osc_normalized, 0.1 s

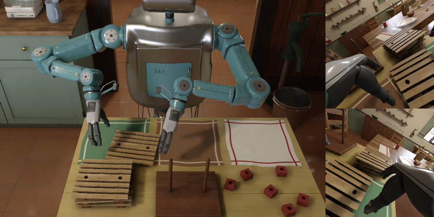R 439 -260 889, 5 24 -97, 98 -21 0, 94, tips 15 -8 124, 21 102 126, 4 101 125. L 476 -23 889, -3 -24 -97, -100 10 0, 94, tips 15 8 124, 21 -101 126, 4 -101 125. Base. Camera 1398 -28 1779, -78 0 -62, 0 100 0

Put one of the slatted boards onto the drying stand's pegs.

[-0.024, -0.002, -0.065, -0.003, 0.006, -0.005, -0.96, 0.000, 0.000, 0.000, 0.000, 0.000, 0.000, 0.000, 0.000, 0.000, -0.019, -0.004, -0.065, 0.001, -0.002, -0.007, -0.96, 0.000, 0.000, 0.000, 0.000, 0.000, 0.000, 0.000, 0.000, 0.000, 0.000, 0.000, 0.000]
